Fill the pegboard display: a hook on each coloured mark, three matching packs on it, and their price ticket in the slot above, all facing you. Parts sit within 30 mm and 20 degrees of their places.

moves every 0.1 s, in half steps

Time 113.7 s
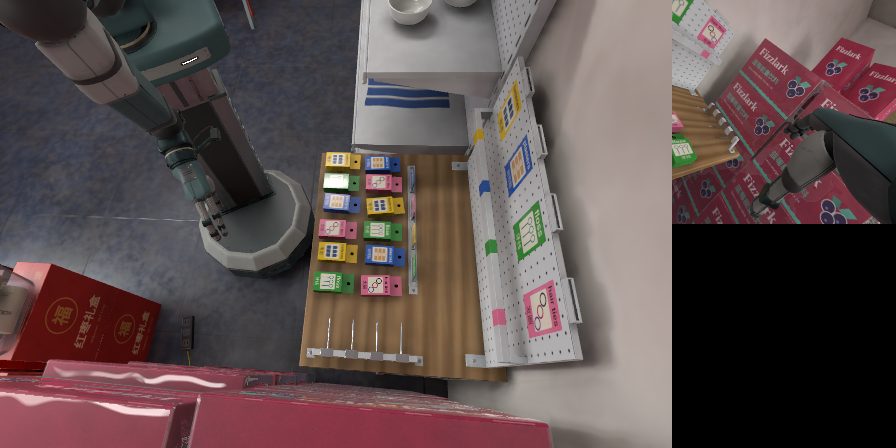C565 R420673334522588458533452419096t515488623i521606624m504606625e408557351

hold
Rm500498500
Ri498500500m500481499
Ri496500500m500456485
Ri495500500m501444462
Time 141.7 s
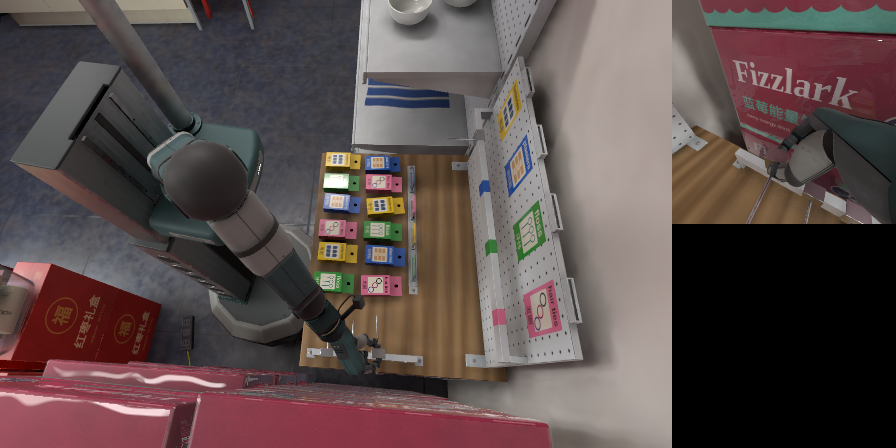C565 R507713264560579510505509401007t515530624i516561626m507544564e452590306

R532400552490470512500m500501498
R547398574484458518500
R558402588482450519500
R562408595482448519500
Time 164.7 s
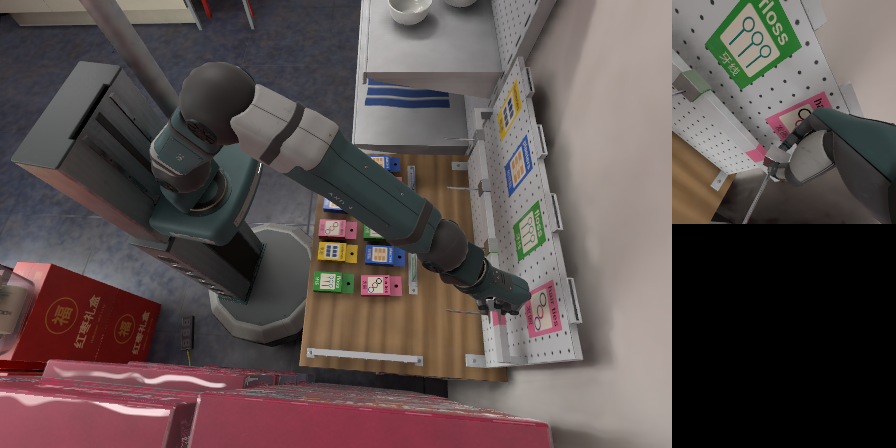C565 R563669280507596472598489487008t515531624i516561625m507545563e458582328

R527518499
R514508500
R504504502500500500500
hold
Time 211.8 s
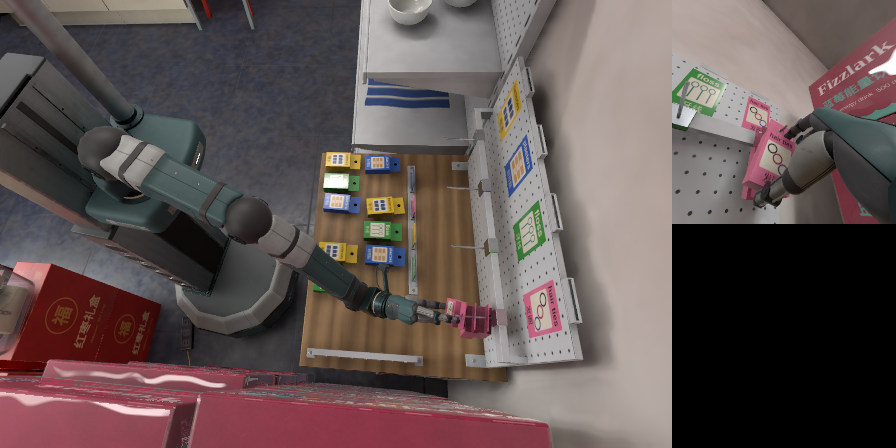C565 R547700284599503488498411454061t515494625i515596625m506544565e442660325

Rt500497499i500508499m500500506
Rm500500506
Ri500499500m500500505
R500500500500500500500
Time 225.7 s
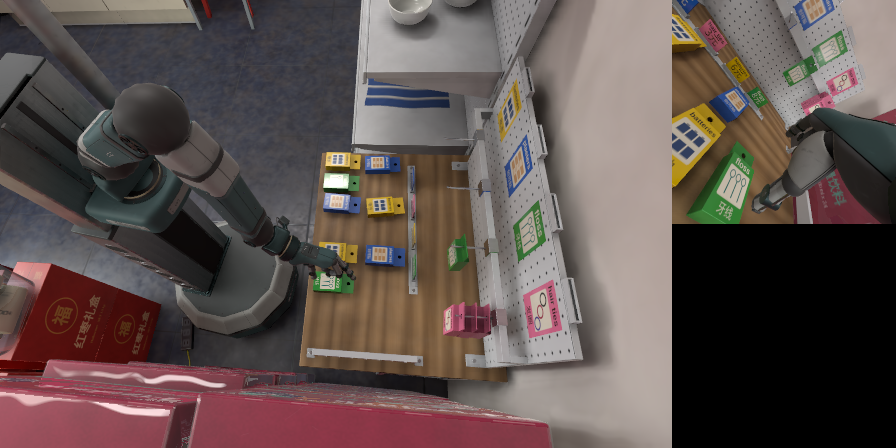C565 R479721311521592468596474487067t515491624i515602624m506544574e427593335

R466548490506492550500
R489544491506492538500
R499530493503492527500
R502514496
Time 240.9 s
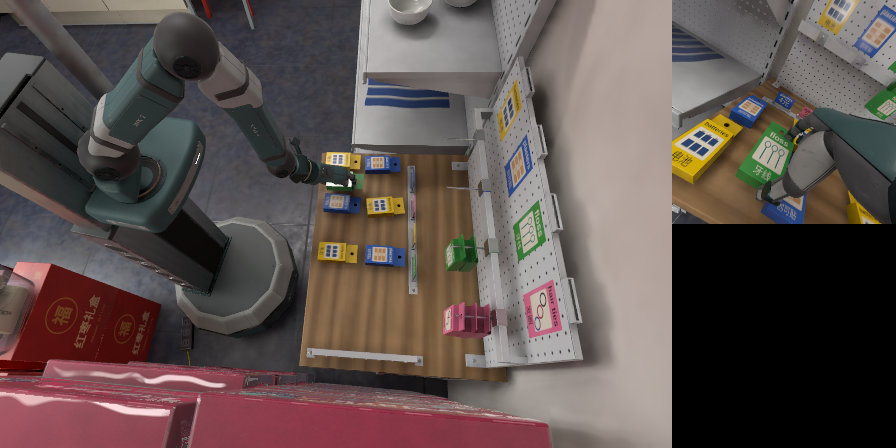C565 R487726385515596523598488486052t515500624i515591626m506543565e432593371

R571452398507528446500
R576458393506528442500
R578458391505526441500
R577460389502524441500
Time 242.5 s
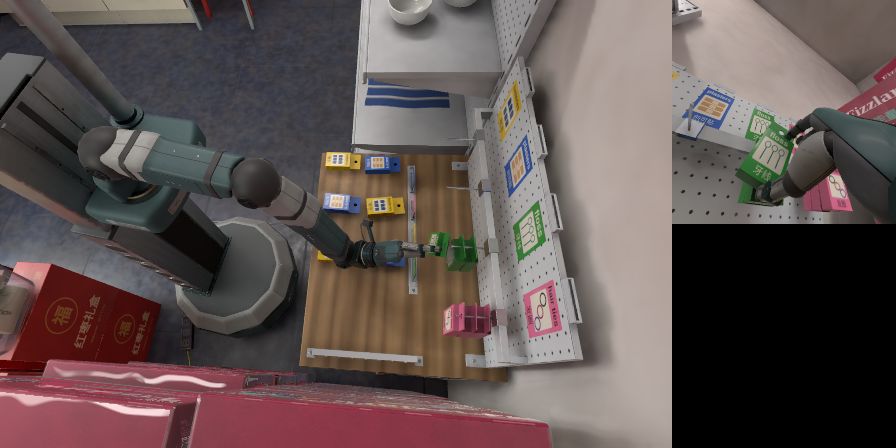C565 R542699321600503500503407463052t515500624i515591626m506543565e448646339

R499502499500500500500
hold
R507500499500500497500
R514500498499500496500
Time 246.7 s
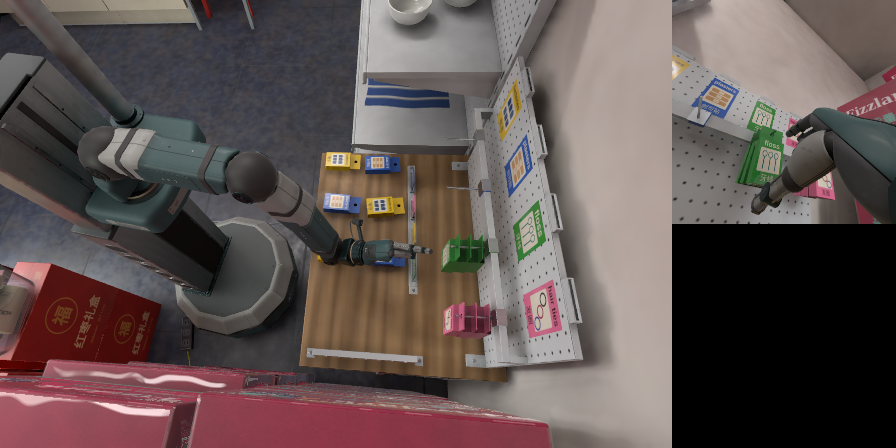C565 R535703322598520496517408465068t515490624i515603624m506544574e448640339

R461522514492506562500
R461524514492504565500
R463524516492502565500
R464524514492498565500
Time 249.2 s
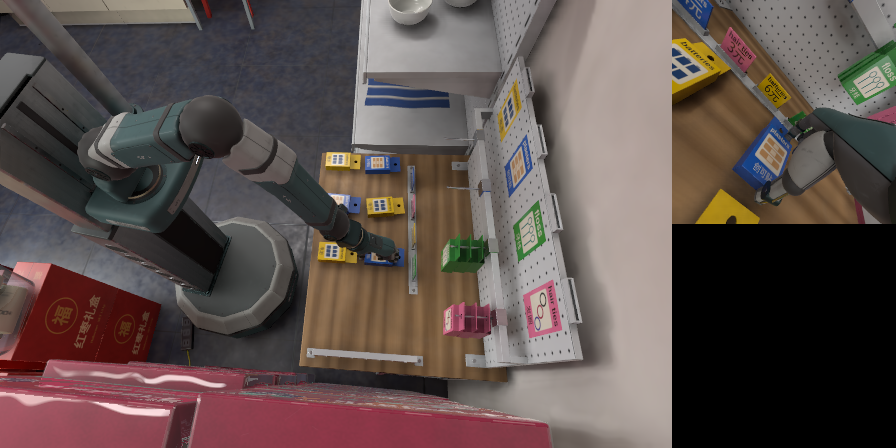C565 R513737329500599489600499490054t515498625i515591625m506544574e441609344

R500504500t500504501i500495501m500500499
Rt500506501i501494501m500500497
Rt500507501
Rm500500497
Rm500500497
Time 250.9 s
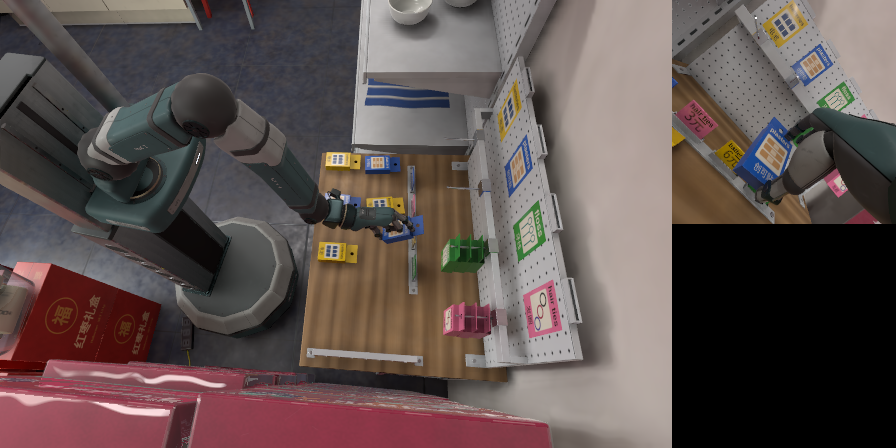C565 R524713340558580482581441500053t515499625i515590626m506544565e439605351

R534460539495492439500
R536460538495492439500
R536462535495492439500t502505500m500501499
R537466534495494439500
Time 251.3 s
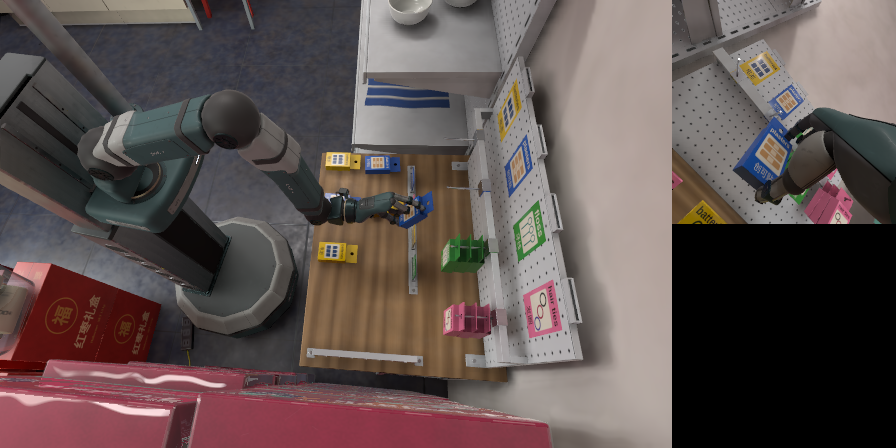C565 R533703347586548483550413506053t515499625i515590626m506544565e446618354

R543476525496494443500
R546488517497496450500
R538498508500498462500t499506501
R527500505499498473500
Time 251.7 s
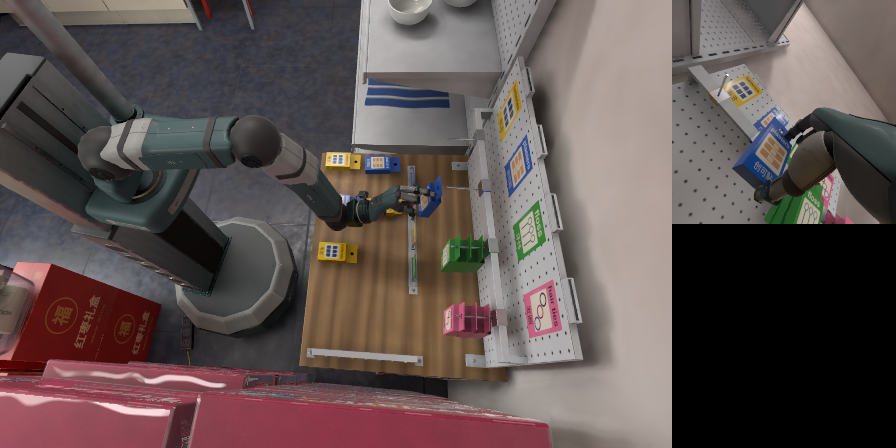C565 R542699351598516485518402509054t517499625i515590626m506545564e450636355

R514500503
hold
hold
hold
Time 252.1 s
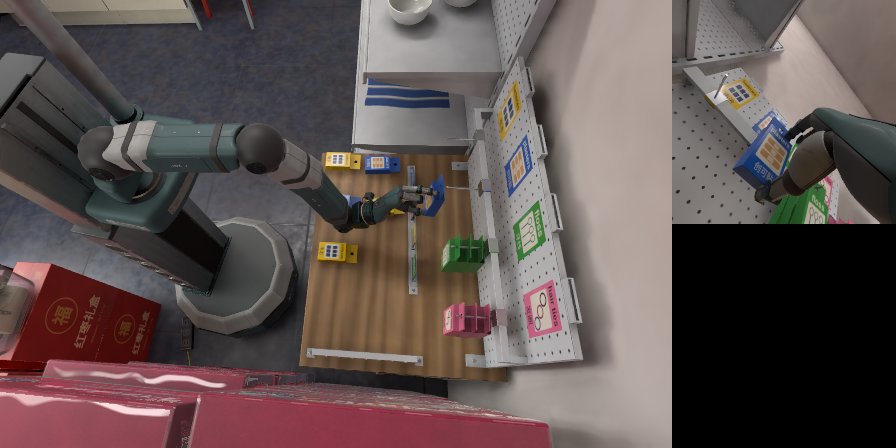C565 R543698352598510485512401509053t516499625i515590626m506545564e451640356

R509500497499500496500
R516500496497502494500
R519502496
R520504498
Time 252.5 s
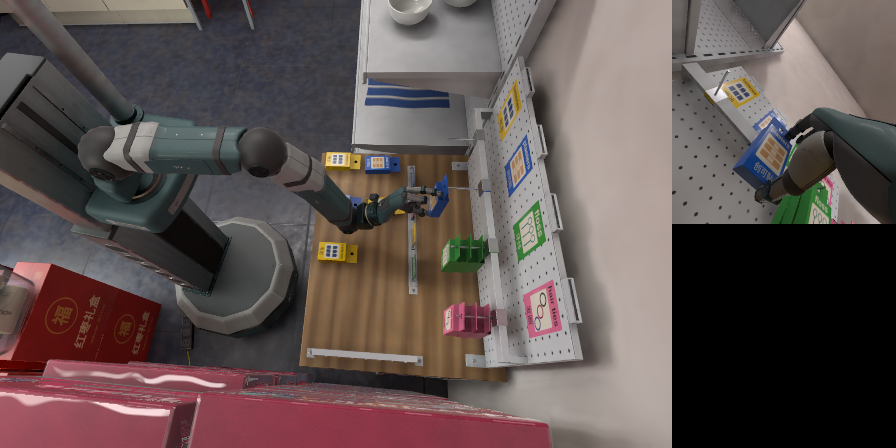C565 R546698351598508485509401510053t516499625i515590626m506545564e451643356

R518506499
R520508498
R527506497
R533504497
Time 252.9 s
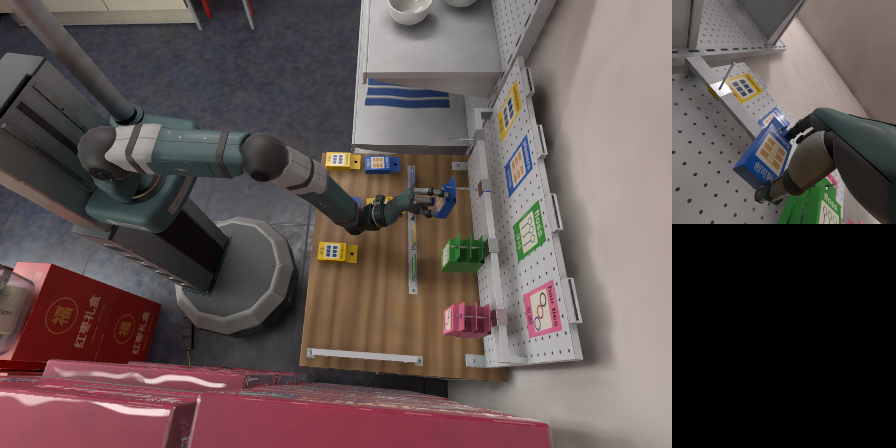C565 R552700351598508484509401510053t516499625i515590626m506545564e451647355

R526504498
R514502500
R506502500
hold
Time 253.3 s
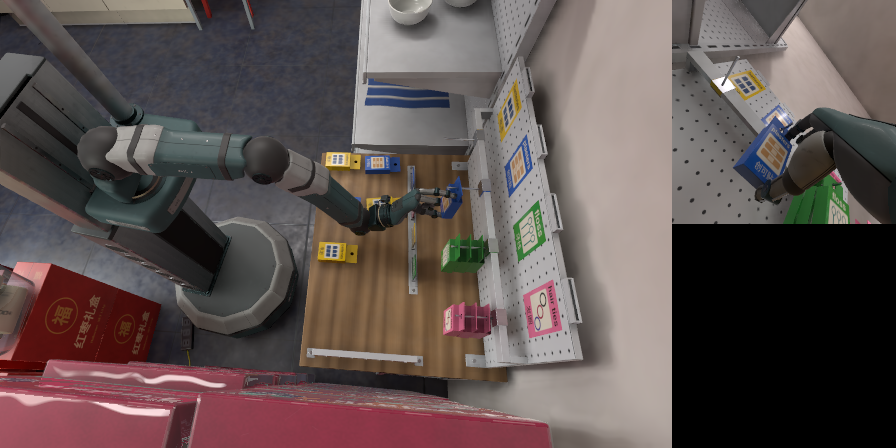C565 R554700351599508485509401510053t516500625i515590626m506545564e451650356

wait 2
Rt500502500i500497500
Rt500499500i500499500
Rt500498500i500502500
Rt500496500i500504500
Rt500492499i500510500m500499502
R500498500i500510499m500499505
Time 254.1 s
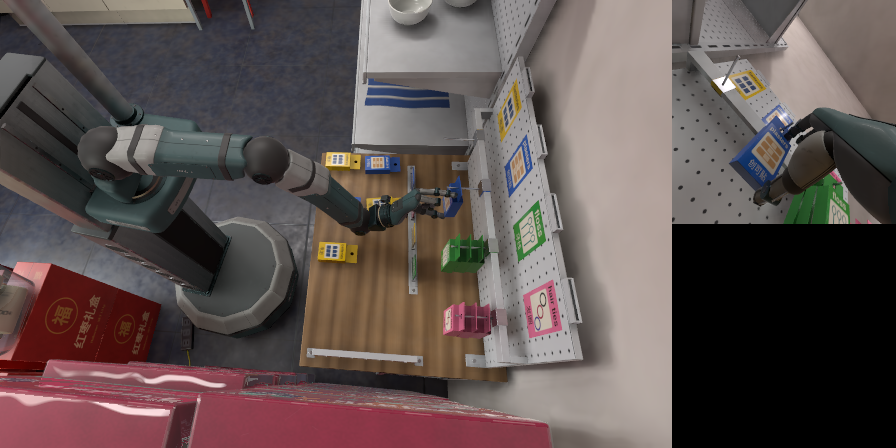C565 R554700351598508485509401510060t516495625i515596626m506545565e451650356

Rm500500506
Rt499499500m500500506
Rt499500500m500500505
hold
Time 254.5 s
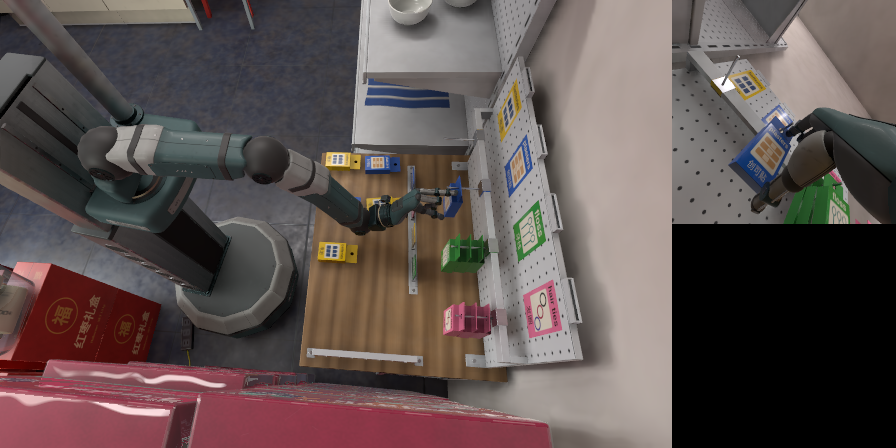C565 R555700351598508485509401510068t515491624i515603625m506544572e451650356

hold
Rt500499500m500500501
R492500500
R479500501
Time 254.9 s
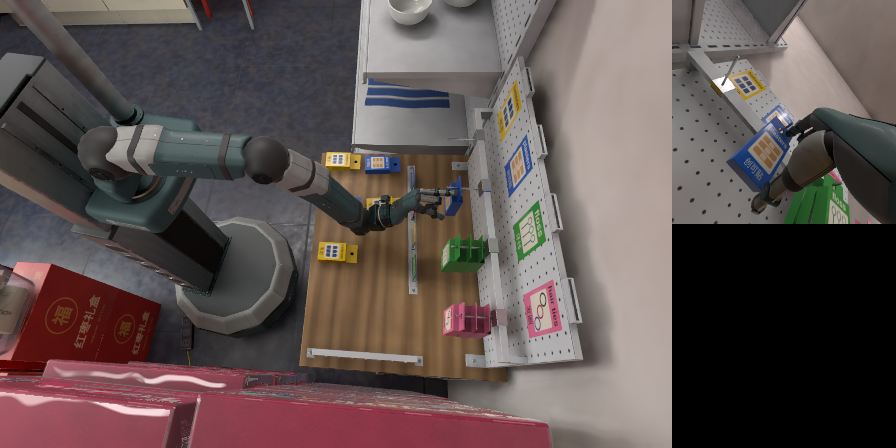C565 R554700351598508485509401510068t515490624i515603625m506544574e451649356

R460500502
R443500504
R429504509504498510500
R422512516508496529500
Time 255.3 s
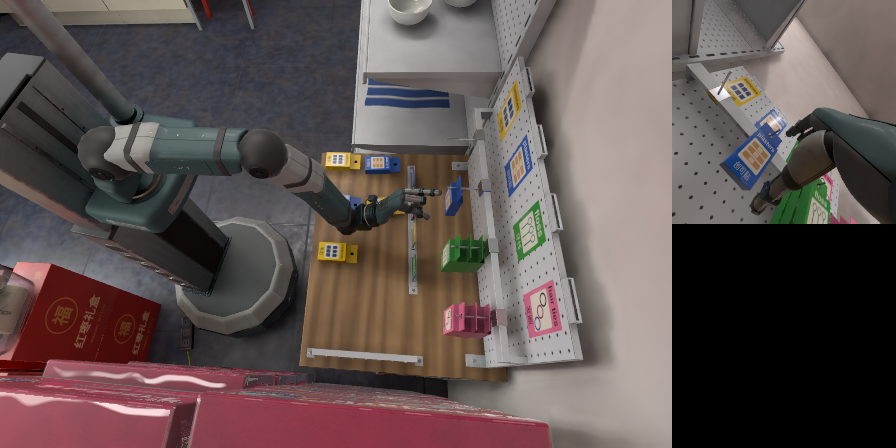C565 R545700351598509485510401510069t515490624i515603625m506544574e451642356

R414518523513494543500
R406522525517492553500
R402524527518494557500
R402526527517494559500
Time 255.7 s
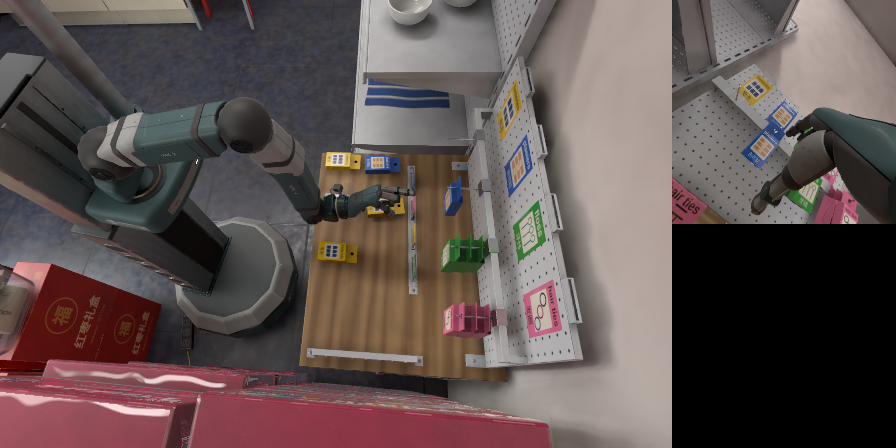C565 R524706357589544493544410501069t515490624i515603625m506544574e447621357

R402528527518496560500
R402528527516496561500
R400528528516498561500
R401528529516498561500
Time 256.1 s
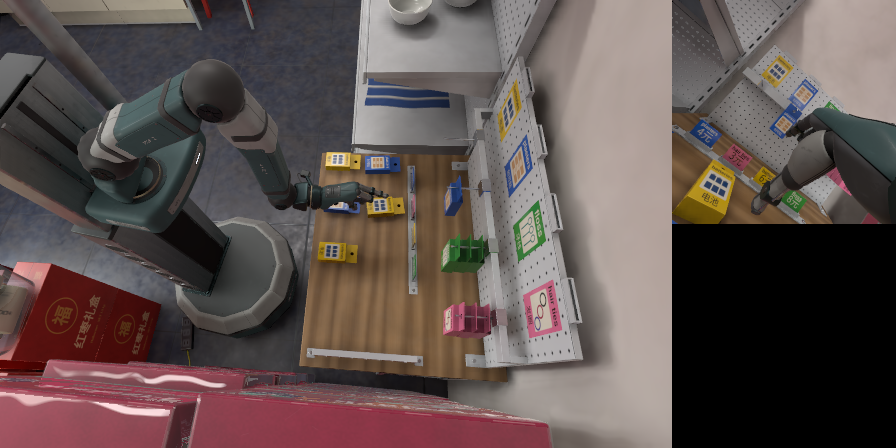C565 R503713362564577502577436493069t515490624i515603625m506544574e439603360

R406530528516500561500
R410534527514502561500
R429540523511502558500
R458546517510504554500
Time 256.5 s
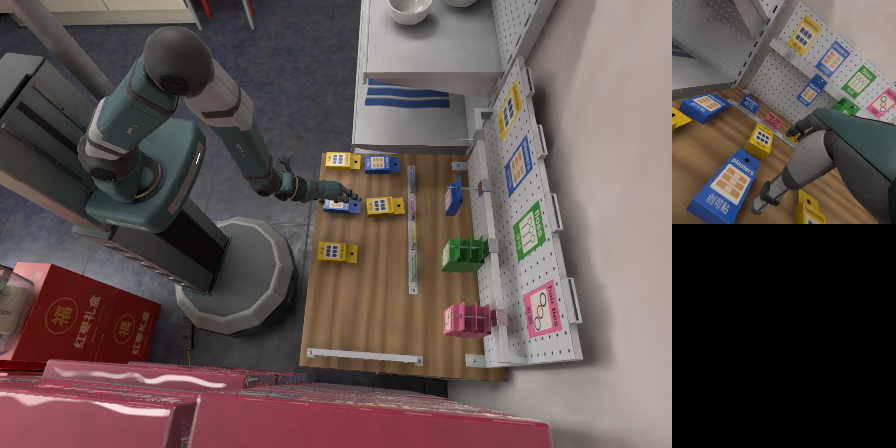C565 R484721368528595510596473488069t515490624i515603625m506544574e431591362

R486546511507504546500
R500536506505504534500
R501522504502502520500
R501510501
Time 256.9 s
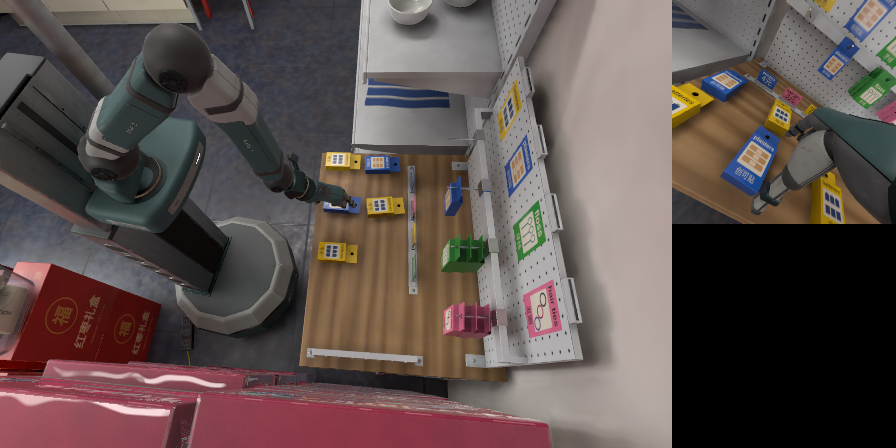C565 R482729370504599513599498485069t515490624i515603625m506544574e431591363

hold
hold
hold
R501516507t500506501i500495501
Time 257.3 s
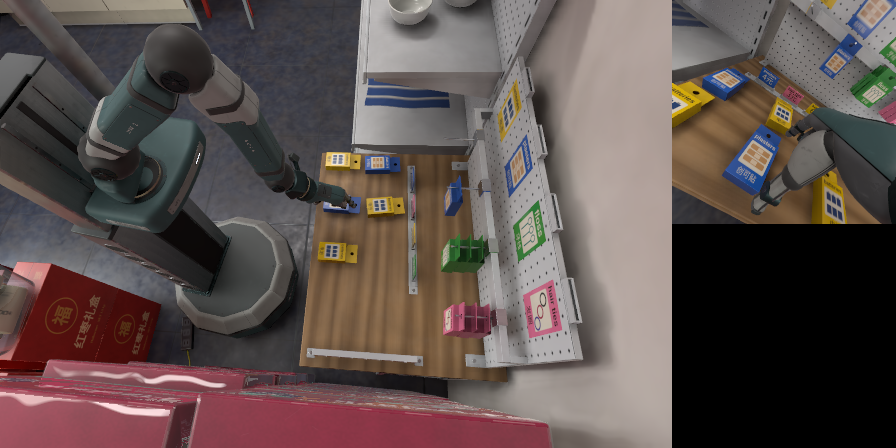C565 R482729370504599513599499485068t515490624i515603625m506544574e432592363

R504532516500498500500
R504538516500496500500i500494500
R502534511i500495500
R500524506i500496500
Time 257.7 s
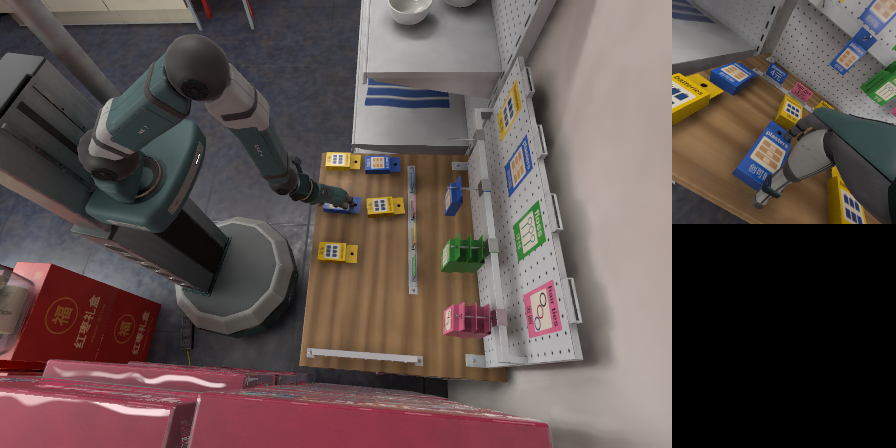C565 R482736372503599513599499487059t515496625i515595625m506544574e436598365

R500514503i500495500
R500508500i500495500
Rt500500499i500496500
Rt500502499i500495500
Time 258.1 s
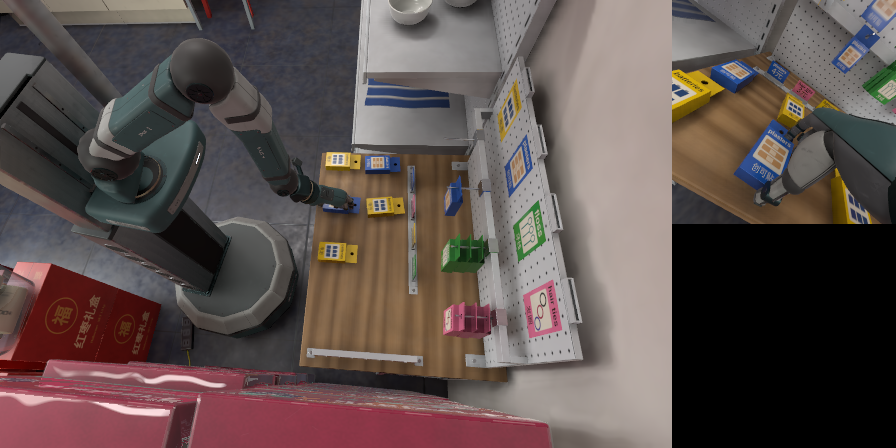C565 R482738373503599513599498487056t515497625i515591625m506544574e437600365

Rt500503499i500495500
Rt500504500i500499500
Rt500503501i500496501
Rt500506502i500493501m500500497
R500498500t500506501
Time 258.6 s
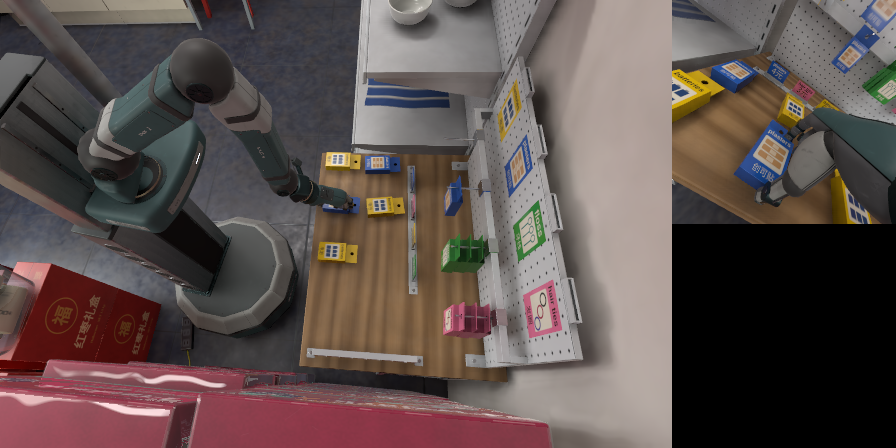C565 R482738373504599513599498487054t515498625i515590626m506544574e437600365

R500480500i500492500m500500497
R503456500500500497500m500500497
R521436494500502486500m500500497
R544432486501502469500t500507501i501494500m500500497
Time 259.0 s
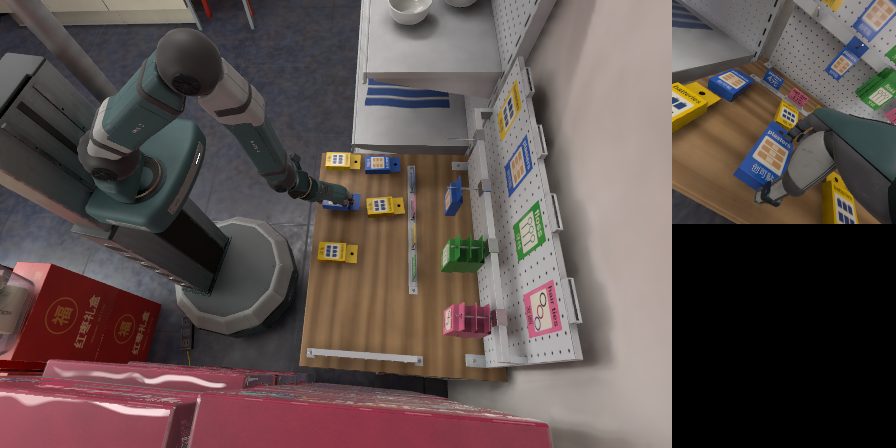C565 R484730372507599514599494486053t515498625i515588625m506544569e433594364

R566440477500504453500
R579448473499504443500m500500497
R583454471498504439500
R583458471498504439500
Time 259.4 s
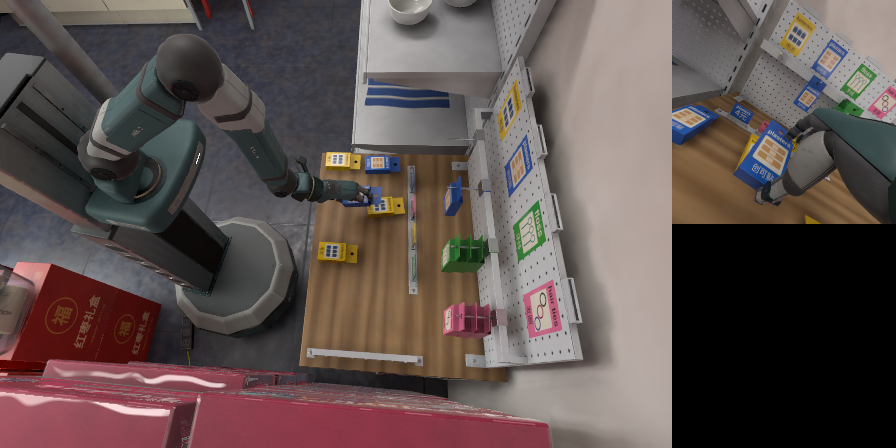C565 R498720368537592512592465484053t515498625i515589625m506544567e435596362

R584458470498504439500
R586458472495504439500
R587460470495504439500
R587462470495504439500
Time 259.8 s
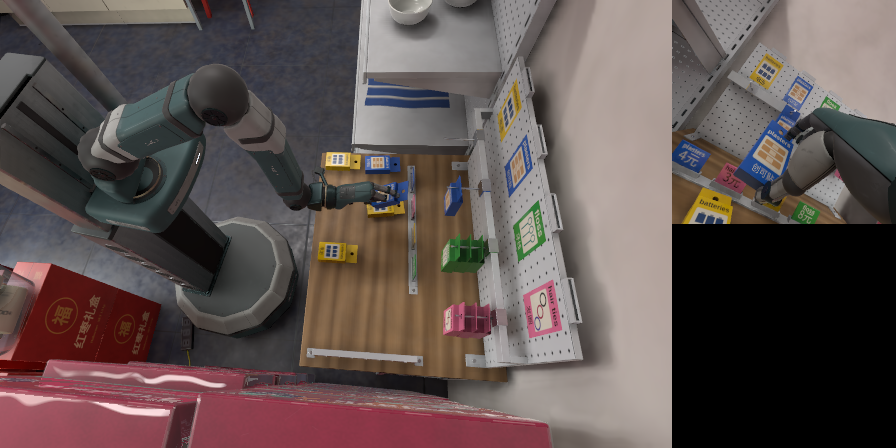C565 R519709361575565508565426483053t515498625i515589625m506544566e443609359

R589462472493504438500
R584464473495504439500
R574476477495504445500
R561488484494502450500
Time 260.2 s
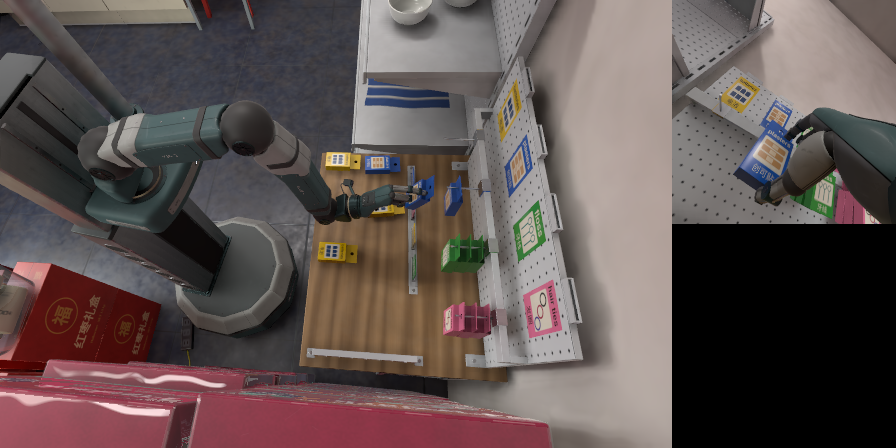C565 R535701357594534504534407485053t515498625i515589625m506544566e449628357

R543496490494502462500
R527500494497502473500
R513500496
hold
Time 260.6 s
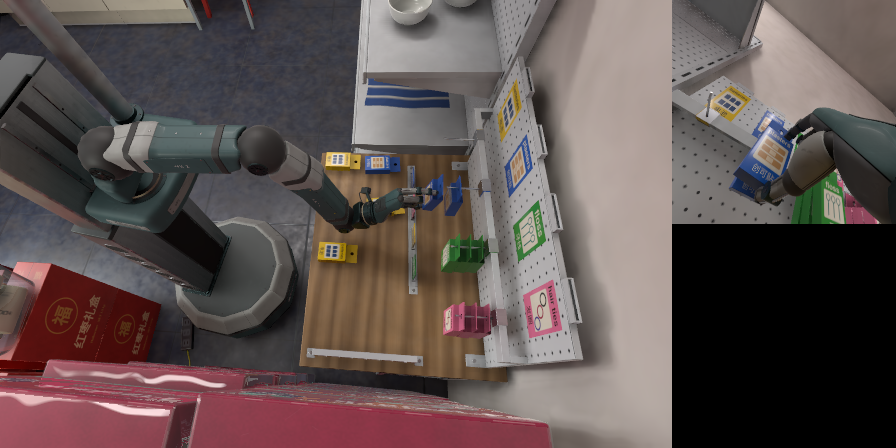C565 R544699355600510502510401488053t515498625i515589625m506544566e451642356

hold
hold
R507500499499502499500
R514500498496502496500
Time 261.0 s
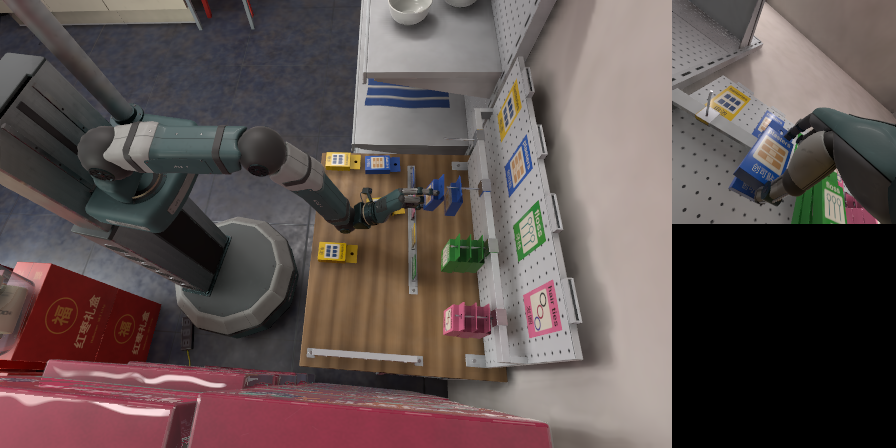C565 R545699354600509501509401488053t515498625i515589625m506544566e451643356

R520502498
R520504498
R520506498
R520508498
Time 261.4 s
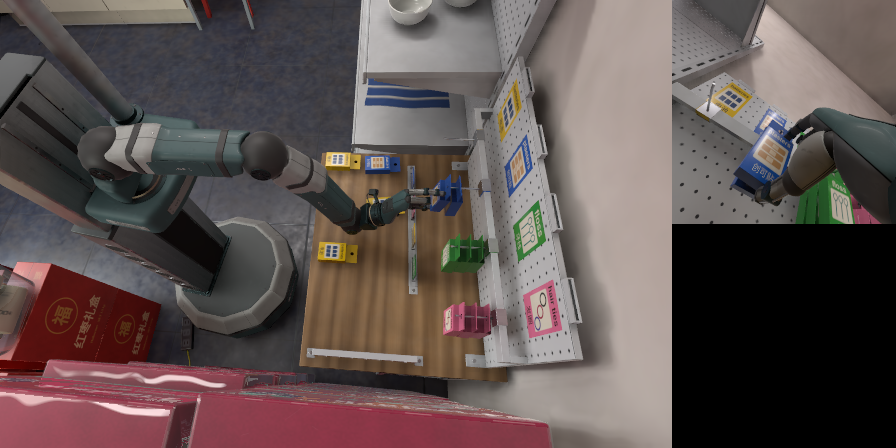C565 R549700354600508501508401489053t515499625i515589625m506544566e451646356

R523508498
R524504499
R520504498
R513502499
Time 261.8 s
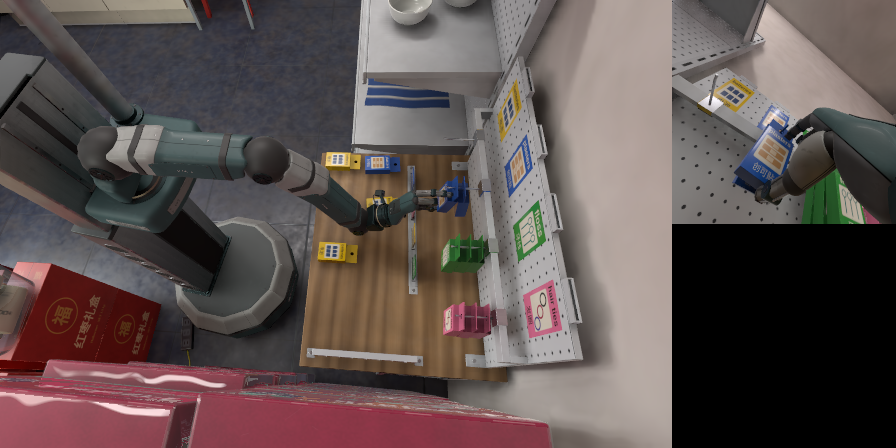C565 R553701354600507501507401489053t515499625i515590625m506544566e451650356

R507502499
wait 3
Rt500502500i500496500
Rt500499500i500499500
Rt500498500i500502500
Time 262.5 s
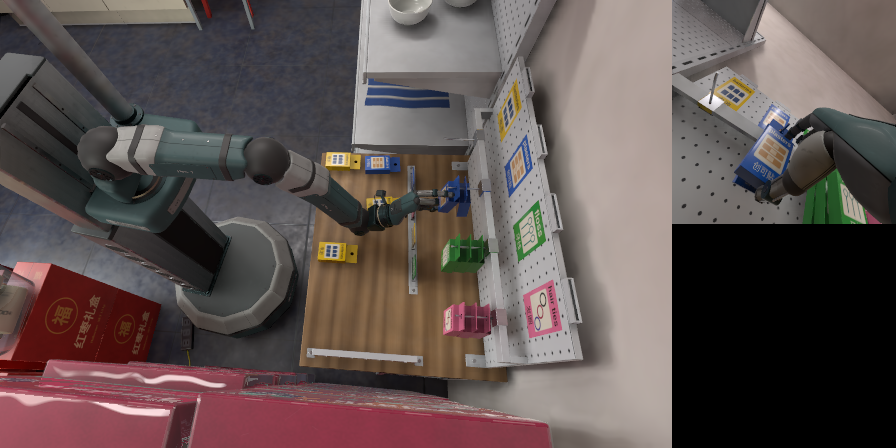C565 R554701354600508501508401489053t515500625i515590625m506544566e451651356

Rt500496500i500504500
Rt500491499i500512500m500500502
Ri500509500m500499505
Rt500496499i500507499m500500506
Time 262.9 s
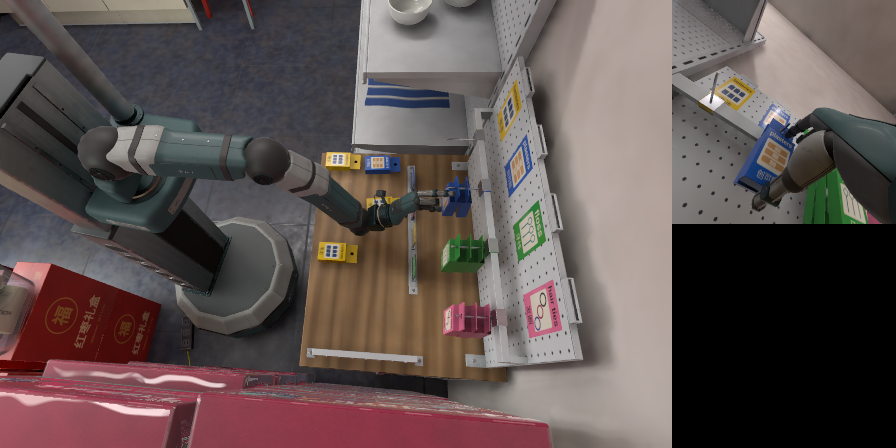C565 R554701354600508501508401489065t515493624i515600625m506544566e451651356

Rm500500506
hold
hold
R492500500m500500501
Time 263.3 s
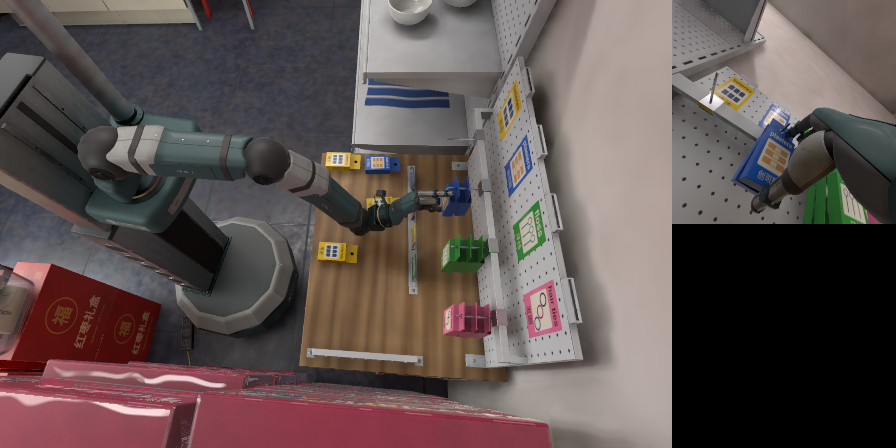C565 R554701354600508501508401489067t515491624i515601625m506544573e451651356

R477500502
R459498503
R442498505
R442504508500500511500
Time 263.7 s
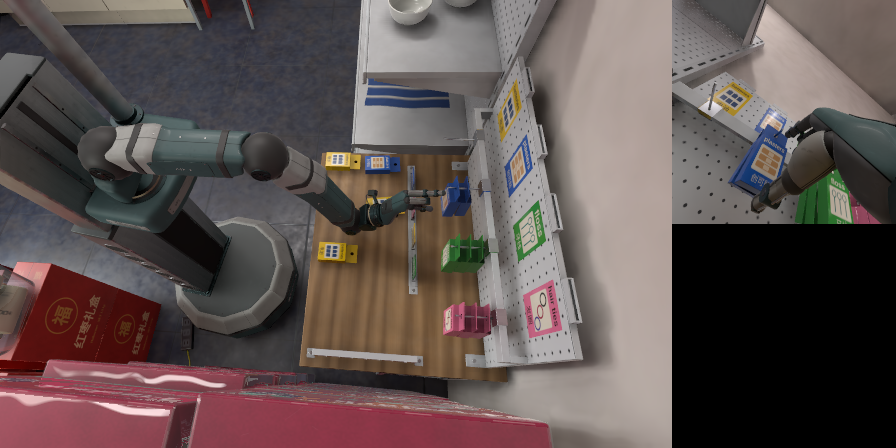C565 R546701354600508501508401489067t515491624i515601625m506544574e451646356

R451512513499500528500
R460516519499500545500
R460522521497498555500
R460524521497498561500
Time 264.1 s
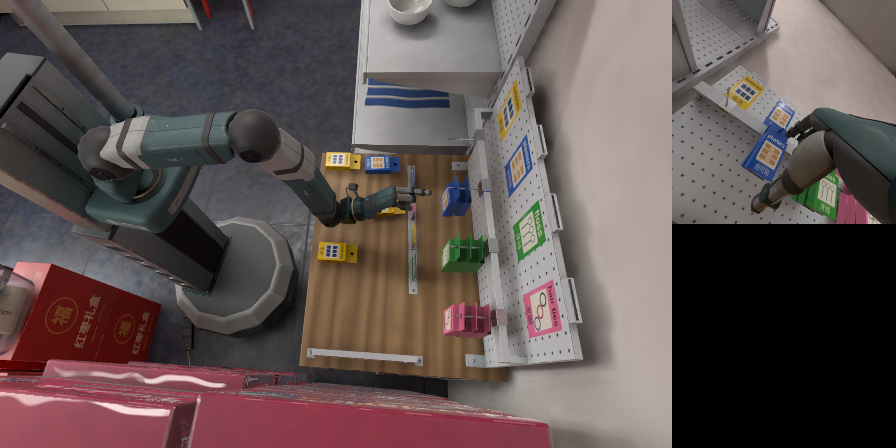C565 R538704357595530501530405490067t515491624i515601625m506544574e449629357

R460524521497498561500
R460524521497496561500
R458526523494496561500
R461526523494494561500
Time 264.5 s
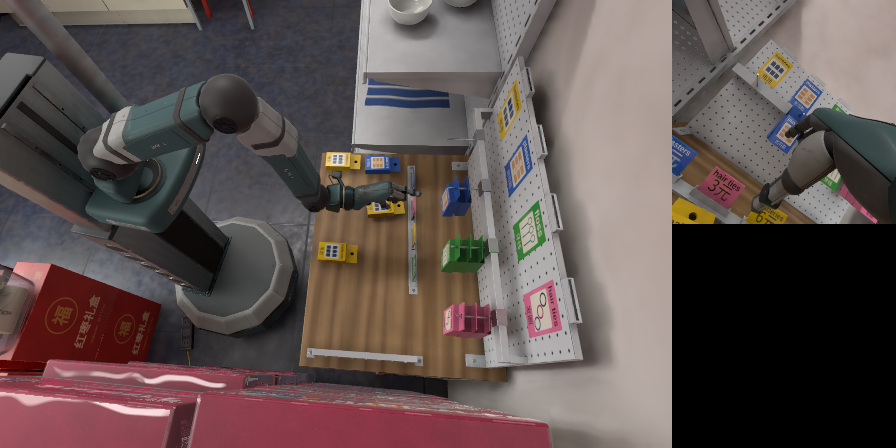C565 R527712362571571501571429494067t515491624i515601625m506544574e443611360

R463526521494494561500
R465528522494494561500
R465532522495492562500
R474536519495494559500
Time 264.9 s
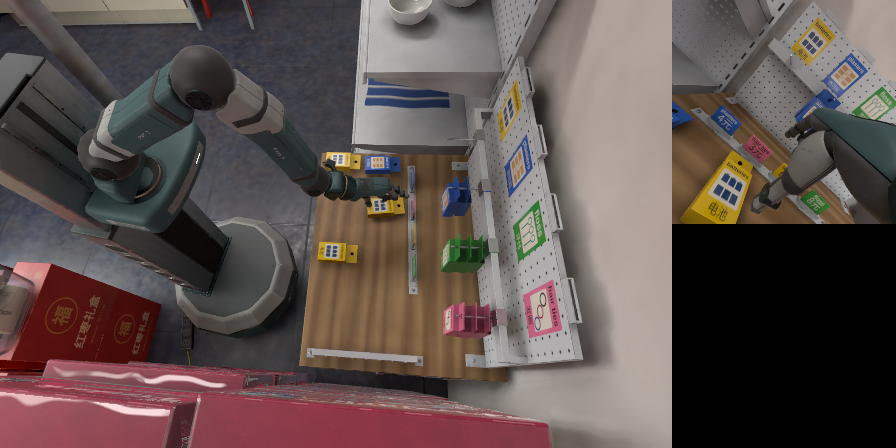C565 R519718365540591500591460500067t515491624i515601625m506544574e437599362

R488544514495494554500
R497546508496494542500
R501540504498496532500
R501524504499498520500
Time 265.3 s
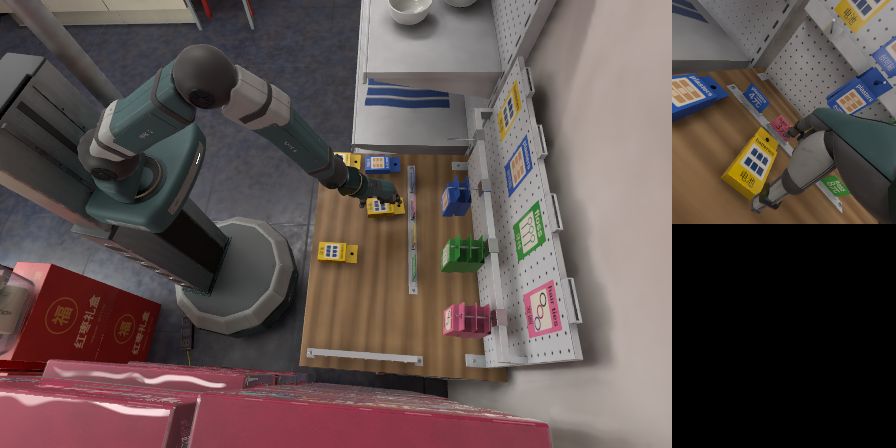C565 R516727368507600498600493505067t515491624i515601625m506544574e438601363

hold
R500502500
R500500500500500500500
hold
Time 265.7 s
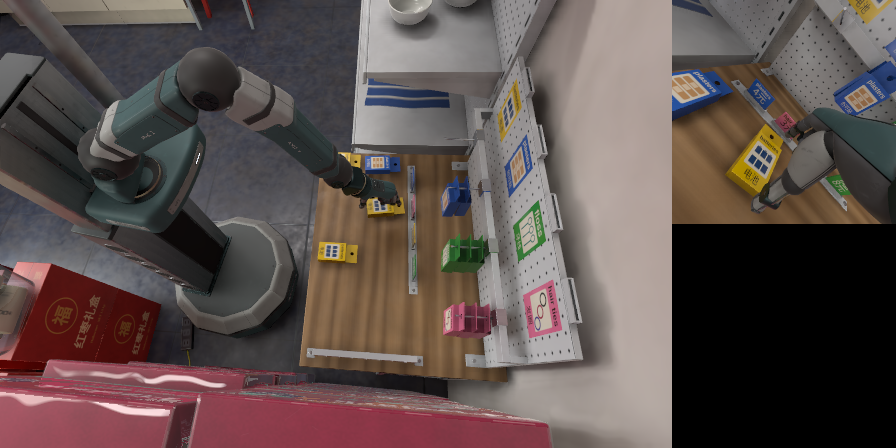C565 R516729368501600498600499505067t515491624i515601625m506544574e439602363

R500508500t500507501i500496500
R500524500i500496500
R501536499i500498500
R503536500t500504500i500502499
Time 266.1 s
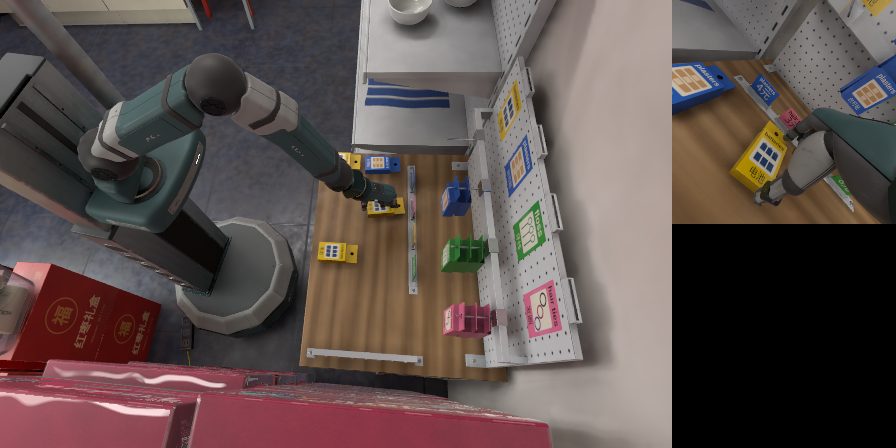C565 R516734368501600498600499505056t516498625i515593627m506544574e441605363

R500530500t500503499i500504498
R499520501t500503500i500507498
R500510500t499500500i500508498
R500504500t500503501i500502500
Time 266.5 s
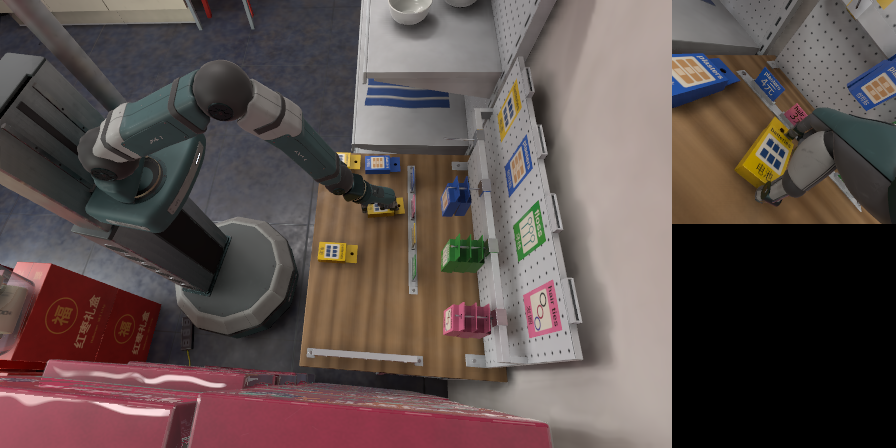C565 R516738368501600498600499505056t515499624i515597626m506544574e443609363

Rt500506501i500499500m500500497
R500502500t500507501i500497501
Rm500500497
Rt500505500i500497501m500500497
Rm500500497
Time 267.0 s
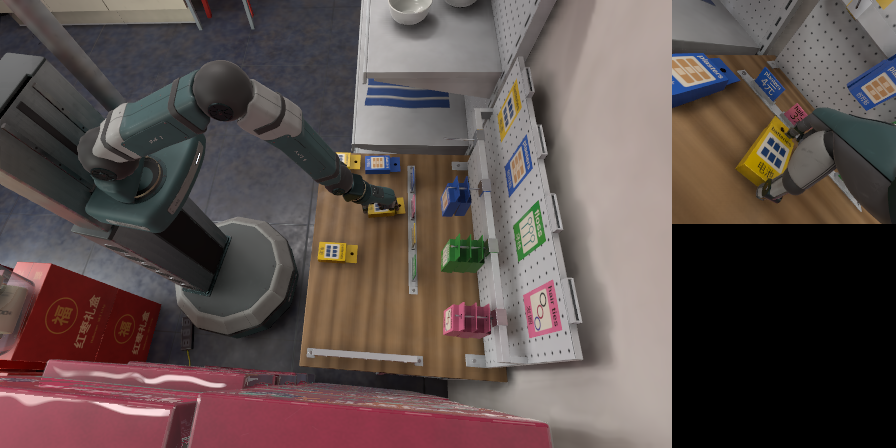C565 R516738368502600498600499505053t515503625i515597626m506544570e443609363

Rm500500497
R500490500m500500497
R500468500m500500497
R506444503499498490500
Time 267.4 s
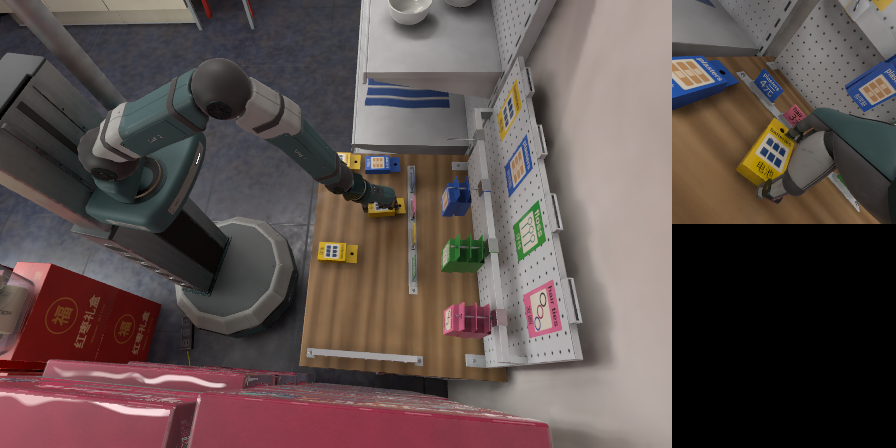C565 R516736368501600498600499505052t515503625i515597626m506544567e442607363

R512432510497494476500m500501498
R521432519497492462500
R526442525497490450500t500502500i500498500
R530452529496490443500
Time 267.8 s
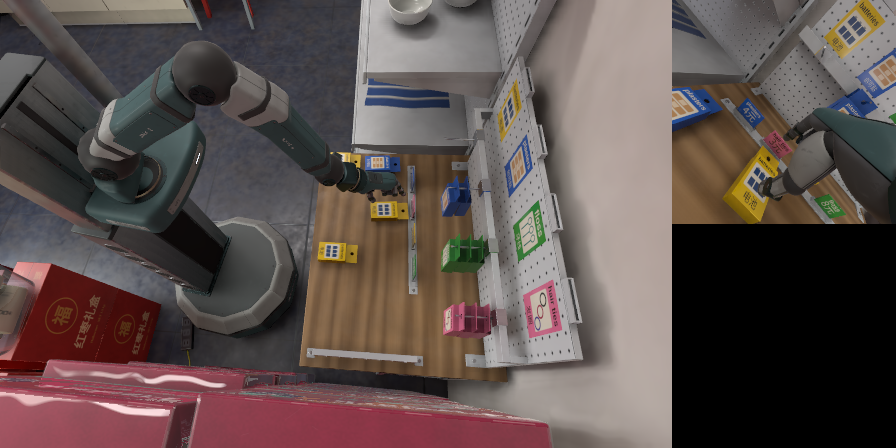C565 R521722372526597496596475510048t515506625i515593627m506545564e438600365

R525464523497492450500t500501499i500503498m500499510
R514482515498496472500t500502499i500503498
Ri500501499
Rt500504500i500497500
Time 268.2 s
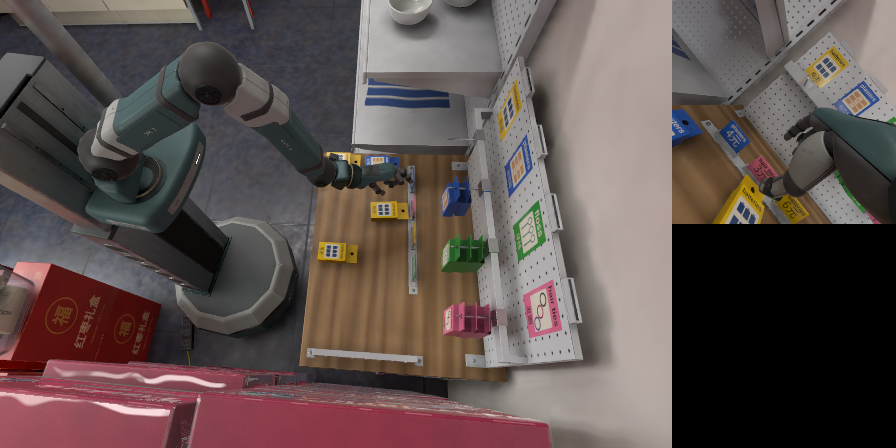C565 R525716375547588496588454514046t516509624i515595625m506544574e439603367

R500500500t500505500i500495500
hold
Rt500503500i500497500
Rt500503500i500496500
Ri500496500
Rt500503500i500496500
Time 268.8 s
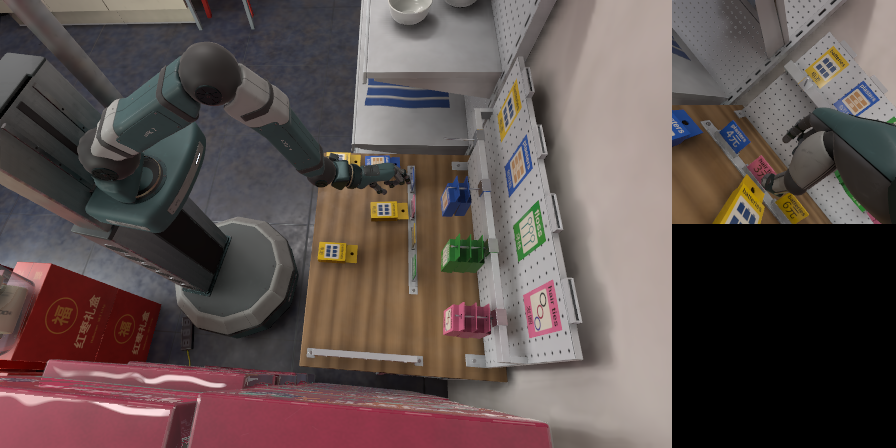C565 R525716375547588497588454514035t516515624i515586626m506544574e439603367

Ri500496500
Rt500502500i500496500
Rt500502500i500496500
Rt500497500i500495500
Ri500495500
Ri500495500
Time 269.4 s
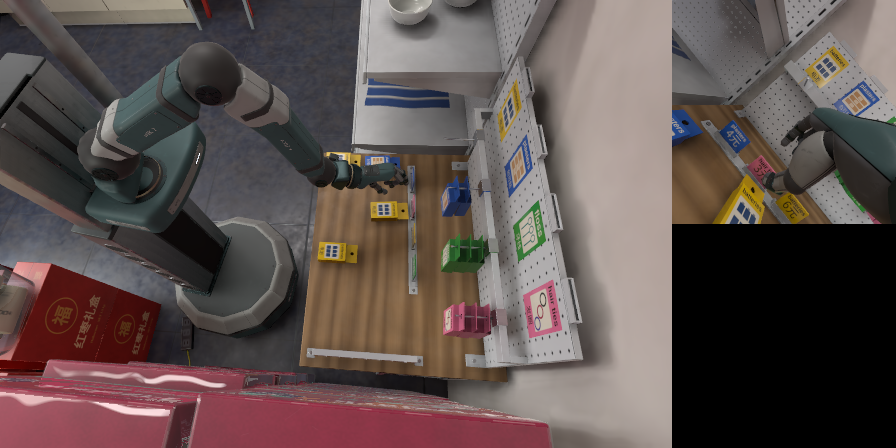C565 R525716375547588497588454514032t515515624i515579626m506544574e439603367

Ri500495500
Ri500495500
Ri500494500
Ri500494500
